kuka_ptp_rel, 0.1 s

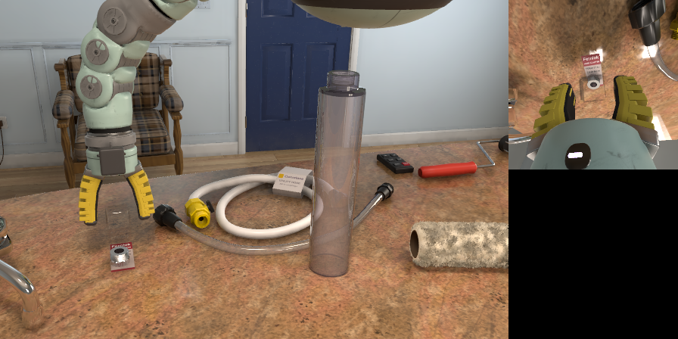R joints 91 32 10 -11 8 -19 -121, 165 -435 68, 16 0 -99, -8 100 -1, 54. Torso joints 777. Camera 839 -372 403, -91 19 -38, 20 98 1

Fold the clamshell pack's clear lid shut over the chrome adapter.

PTP_REL {A1 -1.61, A2 0.41, A3 -0.32, A4 -0.95, A5 -4.93, A6 1.40, A7 5.50}
GRIP(52.7)
